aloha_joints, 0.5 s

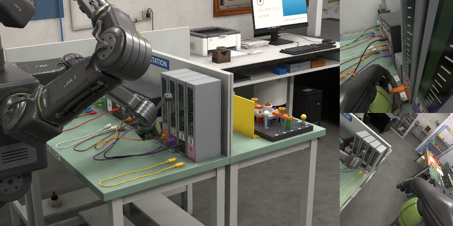R joints 142 49 -78 120 111 -105 75, 302 -167 440, 0 0 -100, 100 0 0, 96, tips 15 -12 123, 21 106 124, 4 106 125, -13 107 122, -28 104 102. L joints 89 16 -117 76 -127 88 -11, 622 183 34, 52 1 -85, -1 -100 -2, 1, tips 16 -35 105, 18 -57 108, 7 -44 63, -10 -41 57, -22 -41 52. Torso joints 380. Base. Camera -263 -1325 710, 50 81 -31, 85 -53 -3
[1.547, 0.283, -2.038, 1.319, -2.220, 1.536, -0.185, 0.01, 0.016, -0.035, 0.105, 0.018, -0.057, 0.108, 0.007, -0.044, 0.063, -0.010, -0.041, 0.057, -0.022, -0.041, 0.052, 2.482, 0.864, -1.354, 2.102, 1.941, -1.835, 1.307, 1.00, 0.015, -0.012, 0.123, 0.021, 0.106, 0.124, 0.004, 0.106, 0.125, -0.013, 0.107, 0.122, -0.028, 0.104, 0.102, 0.380, 0.000, 0.000, 0.000]

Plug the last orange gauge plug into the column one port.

[1.543, 0.271, -2.036, 1.292, -2.217, 1.528, -0.199, 0.00, 0.019, -0.054, 0.094, 0.022, -0.038, 0.095, 0.007, -0.045, 0.063, -0.010, -0.042, 0.057, -0.022, -0.042, 0.051, 2.481, 0.864, -1.355, 2.101, 1.940, -1.834, 1.306, 1.00, 0.015, -0.012, 0.123, 0.021, 0.106, 0.124, 0.004, 0.106, 0.125, -0.013, 0.107, 0.122, -0.028, 0.104, 0.102, 0.380, 0.000, 0.000, 0.000]
